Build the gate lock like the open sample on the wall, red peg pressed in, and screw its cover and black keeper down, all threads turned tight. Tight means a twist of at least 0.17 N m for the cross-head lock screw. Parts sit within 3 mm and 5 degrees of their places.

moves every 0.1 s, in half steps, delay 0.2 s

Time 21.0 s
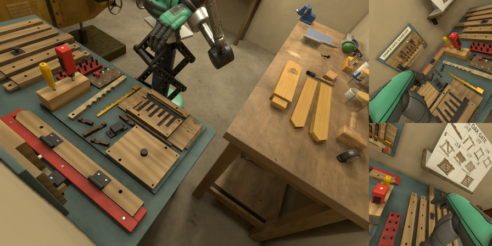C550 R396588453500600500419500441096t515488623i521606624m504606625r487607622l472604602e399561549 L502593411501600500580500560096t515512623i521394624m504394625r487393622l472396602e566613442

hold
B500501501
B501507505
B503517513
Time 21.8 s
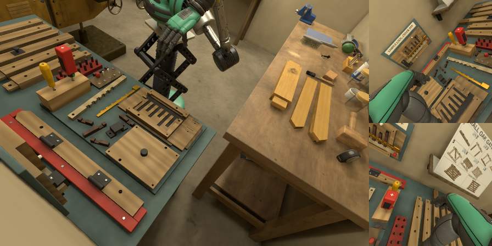C550 R409587434500600500424500435096t515488623i521606624m504606625r487607622l472604602e404561533 L517592399501600499576500565096t515512623i521394624m504394625r487393622l472396602e577613436

B508555542
B509557544
B509557544
B508556543
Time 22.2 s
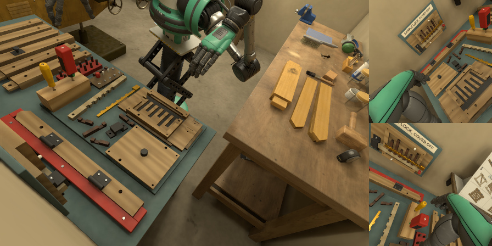C550 R432587405500600500432500427096t515488623i521606624m504606625r487607622l472604602e418561500 L544592383501600499568500573096t515512623i521394624m504394625r487393622l472396602e602613425

B508552540
B508546535
B506538529
B505529523
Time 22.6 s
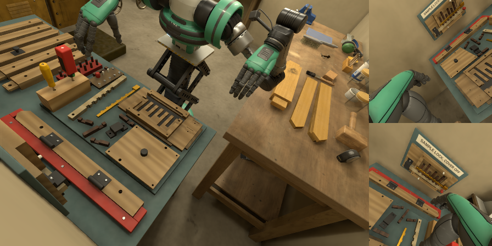C550 R462587377499600500441500419096t515488623i521606624m504606625r487607622l472604602e435561470 L576593368500600500558500581096t515512623i521394624m504394625r487393622l472396602e627613418

B503519515
R495498507 B502508507
hold
hold
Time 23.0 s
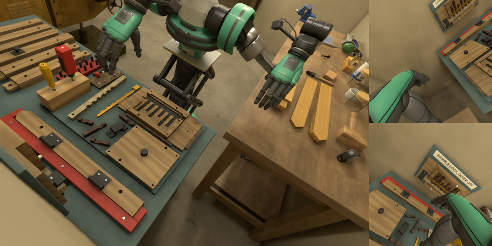C550 R475587367499600500445500417096t515488623i521606624m504606625r487607622l472604602e443561459 L589593364500600500554500584096t515512623i521394624m504394625r487393622l472396602e637613416

hold
hold
hold
hold
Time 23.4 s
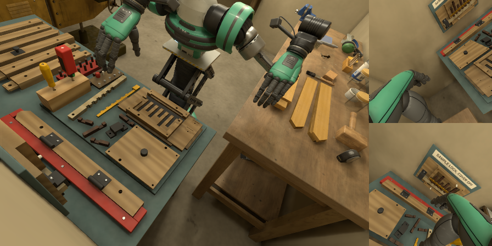C550 R473587368500600500445500417096t515488623i521606624m504606625r487607622l472604602e443561459 L587592365501600500554500584096t515512623i521394624m504394625r487393622l472396602e637613416

hold
hold
hold
R504502502500500496500
